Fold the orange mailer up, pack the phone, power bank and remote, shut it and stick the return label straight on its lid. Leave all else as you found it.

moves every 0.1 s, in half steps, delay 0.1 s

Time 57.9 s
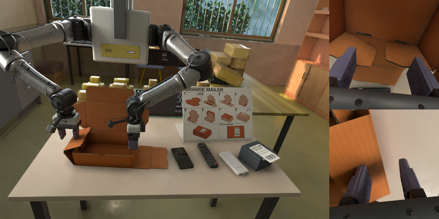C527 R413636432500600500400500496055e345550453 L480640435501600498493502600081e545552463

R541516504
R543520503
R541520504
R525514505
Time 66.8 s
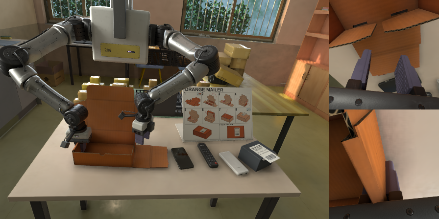C527 R420654433501600500400501497009e355563452 L492636435500600500549500587030e555546467

L545506503500538500500
L547510502500536500500
L547512502500536500500
L548514504500538500500e524496518
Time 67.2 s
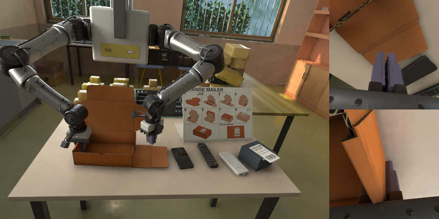C527 R420655433501600500400501497009e355563452 L502637435500600500571500570000e561545471

L548516504500538500500e519492514
L550516503500536500500e522506519
L548518504500538500500e528522527
L549520505500538500500e529520529
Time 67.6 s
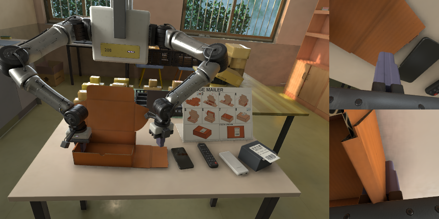C527 R420655433501600500400501497009e355563452 L512641436500600500588500547000e566547476

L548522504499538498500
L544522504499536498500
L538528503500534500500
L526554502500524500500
